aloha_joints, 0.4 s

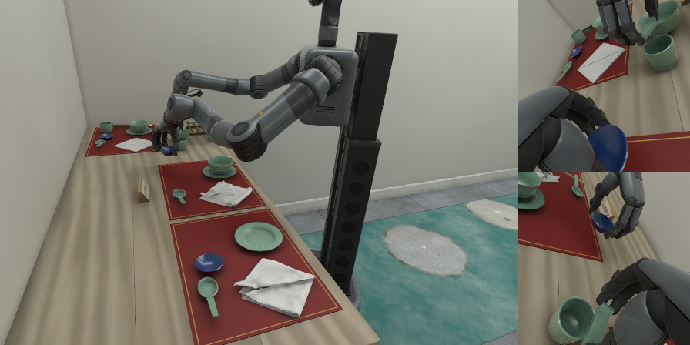R joints 46 37 -30 74 82 -78 -53, 648 -166 868, 0 0 -100, 19 98 0, 47, tips 17 15 124, 26 78 125, 6 79 125, -15 73 121. L joints 41 41 -51 102 43 -60 25, 611 57 863, 0 0 -100, -81 58 0, 54, tips 17 -11 124, 27 -81 125, 6 -82 125, -15 -76 121. Torso joints 638. Base. Camera 202 1189 1319, 5 -91 -42, -100 -7 5
[0.722, 0.718, -0.883, 1.780, 0.756, -1.048, 0.434, 0.57, 0.017, -0.011, 0.124, 0.027, -0.081, 0.125, 0.006, -0.082, 0.125, -0.015, -0.076, 0.121, 0.804, 0.650, -0.526, 1.294, 1.431, -1.363, -0.923, 0.49, 0.017, 0.015, 0.124, 0.026, 0.078, 0.125, 0.006, 0.079, 0.125, -0.015, 0.073, 0.121, 0.638, 0.000, 0.000, 0.000]

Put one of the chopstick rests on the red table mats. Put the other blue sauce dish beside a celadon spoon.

[0.553, 0.917, -0.804, 1.958, 0.804, -0.997, 0.386, 0.41, 0.017, -0.021, 0.123, 0.027, -0.076, 0.125, 0.006, -0.078, 0.124, -0.016, -0.077, 0.121, 0.888, 0.509, -0.613, 1.271, 1.453, -1.447, -1.049, 0.34, 0.018, 0.025, 0.123, 0.026, 0.073, 0.124, 0.006, 0.074, 0.124, -0.015, 0.073, 0.121, 0.638, 0.000, 0.000, 0.000]
